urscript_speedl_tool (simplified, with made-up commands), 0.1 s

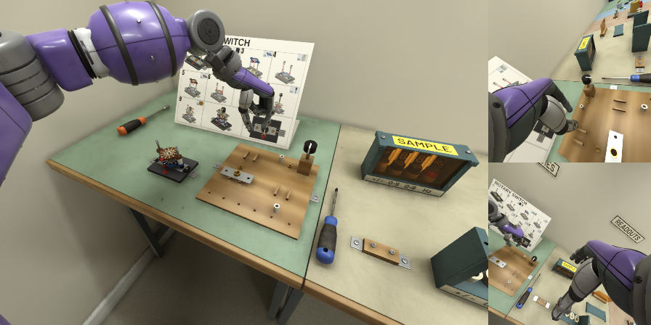R 189 -32 170, 0 100 0, 42 0 91, 96, tips 15 -12 123, 21 106 124, 4 106 125, -13 107 122. L 32 272 438, 4 99 -14, -94 -1 -33, 9, tips 15 -30 124, 16 -64 125, 6 -43 75, -10 -40 66. Base. Head 25 42. Camera 392, 0 67 74, 100 0 0

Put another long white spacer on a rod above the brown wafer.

right: speedl(in_tool([0.000, 0.000, 0.000, 0.00, 0.00, 0.00]), a=5)
right: rq_move(0)
right: set_thumb([0.000, 0.000, 0.000])
right: set_index([0.000, 0.000, 0.000])
right: set_middle([0.000, 0.000, 0.000])
right: set_ring([0.000, 0.000, 0.000])
left: speedl(in_tool([0.093, -0.181, 0.038, 0.18, 0.10, -1.27]), a=5)
left: rq_move(230)
left: set_thumb([0.000, 0.000, 0.000])
left: set_index([0.000, 0.000, 0.000])
left: set_middle([0.000, 0.000, 0.000])
left: set_ring([0.000, 0.000, 0.000])
set_base([0.000, 0.000, 0.00])
set_head([0.00, 0.00])
